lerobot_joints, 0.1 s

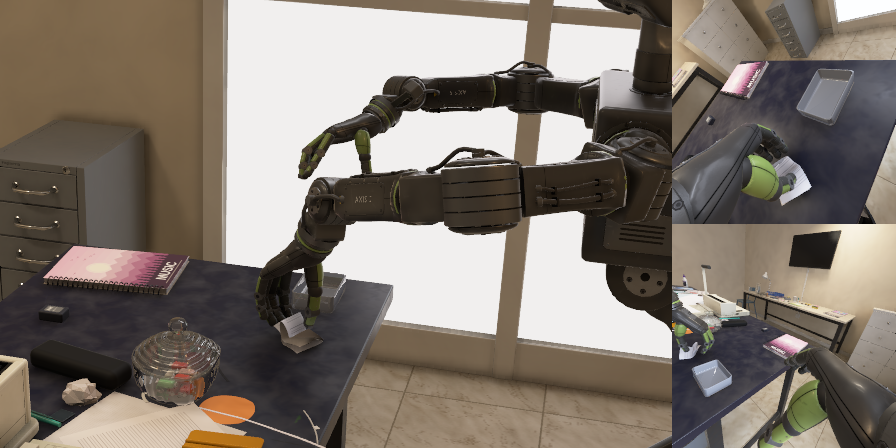R joints 74 57 -74 103 -87 35 -159, 531 -120 138, 0 55 -83, 88 40 27, 96, tips 15 -12 123, 21 106 124, 4 106 125, -13 107 122, -28 104 102. L joints 104 56 -119 102 85 -45 20, 500 248 34, -14 8 -99, -86 48 16, 32, tips 15 -33 124, 21 -80 125, 4 -80 125, -12 -81 122, -28 -83 109. Torso joints 290. Camera 130 1742 756, 20 -92 -35, -97 -23 4
{"right_j1.pos": 73.7, "right_j2.pos": 56.6, "right_j3.pos": -74.2, "right_j4.pos": 103.1, "right_j5.pos": -87.2, "right_j6.pos": 35.1, "right_j7.pos": -158.7, "right_grip.pos": 100, "right_thumb_x.pos": 15.0, "right_thumb_y.pos": -12.0, "right_thumb_z.pos": 123.1, "right_index_x.pos": 21.1, "right_index_y.pos": 105.6, "right_index_z.pos": 124.2, "right_middle_x.pos": 4.0, "right_middle_y.pos": 106.3, "right_middle_z.pos": 125.3, "right_ring_x.pos": -12.5, "right_ring_y.pos": 106.7, "right_ring_z.pos": 121.6, "right_little_x.pos": -28.1, "right_little_y.pos": 104.4, "right_little_z.pos": 102.2, "left_j1.pos": 104.3, "left_j2.pos": 56.2, "left_j3.pos": -119.1, "left_j4.pos": 102.5, "left_j5.pos": 84.7, "left_j6.pos": -45.1, "left_j7.pos": 19.6, "left_grip.pos": 34, "left_thumb_x.pos": 15.0, "left_thumb_y.pos": -32.8, "left_thumb_z.pos": 124.4, "left_index_x.pos": 20.7, "left_index_y.pos": -80.2, "left_index_z.pos": 125.3, "left_middle_x.pos": 4.3, "left_middle_y.pos": -79.8, "left_middle_z.pos": 125.3, "left_ring_x.pos": -12.5, "left_ring_y.pos": -81.1, "left_ring_z.pos": 122.0, "left_little_x.pos": -27.7, "left_little_y.pos": -82.7, "left_little_z.pos": 109.2, "t1.pos": 289.6}

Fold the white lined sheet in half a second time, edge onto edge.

{"right_j1.pos": 73.7, "right_j2.pos": 56.6, "right_j3.pos": -74.2, "right_j4.pos": 103.2, "right_j5.pos": -87.2, "right_j6.pos": 35.1, "right_j7.pos": -158.7, "right_grip.pos": 100, "right_thumb_x.pos": 14.9, "right_thumb_y.pos": -12.0, "right_thumb_z.pos": 123.1, "right_index_x.pos": 21.1, "right_index_y.pos": 105.6, "right_index_z.pos": 124.3, "right_middle_x.pos": 3.9, "right_middle_y.pos": 106.3, "right_middle_z.pos": 125.3, "right_ring_x.pos": -12.6, "right_ring_y.pos": 106.7, "right_ring_z.pos": 121.6, "right_little_x.pos": -28.2, "right_little_y.pos": 104.3, "right_little_z.pos": 102.2, "left_j1.pos": 104.1, "left_j2.pos": 50.3, "left_j3.pos": -118.4, "left_j4.pos": 95.3, "left_j5.pos": 92.4, "left_j6.pos": -52.8, "left_j7.pos": 16.7, "left_grip.pos": 34, "left_thumb_x.pos": 15.4, "left_thumb_y.pos": -32.9, "left_thumb_z.pos": 123.7, "left_index_x.pos": 20.7, "left_index_y.pos": -80.2, "left_index_z.pos": 125.3, "left_middle_x.pos": 4.4, "left_middle_y.pos": -79.9, "left_middle_z.pos": 125.4, "left_ring_x.pos": -12.3, "left_ring_y.pos": -80.7, "left_ring_z.pos": 122.0, "left_little_x.pos": -27.6, "left_little_y.pos": -82.8, "left_little_z.pos": 109.1, "t1.pos": 289.6}
